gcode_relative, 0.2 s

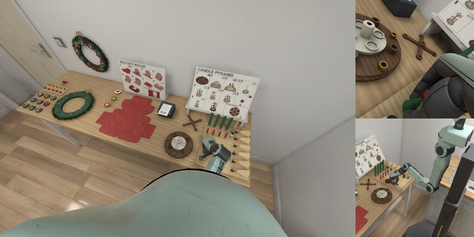R 529 -35 49, 0 0 -100, 91 41 0, 8, tips 19 36 148, 21 73 150, 8 53 81, -14 50 72. Base. Camera 100 22 936, 57 18 -80, 30 -95 0

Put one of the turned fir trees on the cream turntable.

G91 G1 X0.1 Y1.1 Z0.9 A0.0 B0.0 C0.0 S0.0
M100 (middle) 0.0 0.0 -1.8
M100 (ring) 0.0 0.8 -2.4
